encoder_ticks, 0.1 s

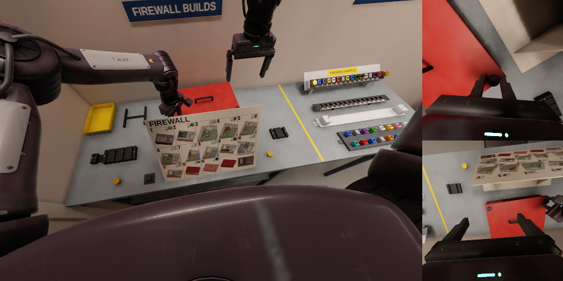R joints 135 27 -132 89 -74 39 142, 537 -202 340, 0 0 -100, 0 100 0, 110. L joints 104 7 -132 71 -55 25 -153, 573 77 112, 0 0 -100, -77 64 0, 33. Torso joints 813. Base. Camera 123 -12 666, 48 -8 -87, -17 -99 0
3586,2357,548,3057,1209,2496,3668,110,3226,2124,547,2850,1421,2333,309,33,813,0,0,2048

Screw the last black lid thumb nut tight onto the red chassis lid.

3587,2358,549,3059,1209,2495,3669,110,3219,2130,564,2849,1403,2324,368,34,813,0,0,2048
